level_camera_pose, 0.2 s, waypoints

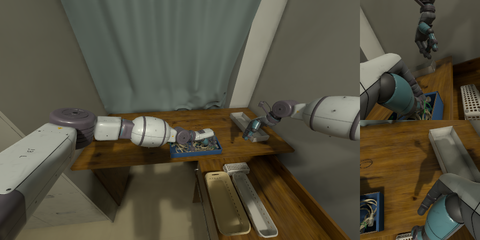R 406 513 543, -52 81 -26, 31 47 83, 13, tips 21 34 153, 23 81 155, 8 54 93. L 212 576 537, 52 85 9, -75 50 -43, 0, tips 19 -49 154, 25 -62 154, 9 -56 78. Base. Head 0 36. Camera 751, 0 58 81, 100 0 0
R602628386448581474531547583013t500500500i500500500m500500500 L553644384552585509425550457000t500500500i500500500m500500500 B500500500 E500500

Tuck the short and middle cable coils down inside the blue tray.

R602628386448581474531547583014i500501500 L552644385553584509431549447000t505473489i504520491
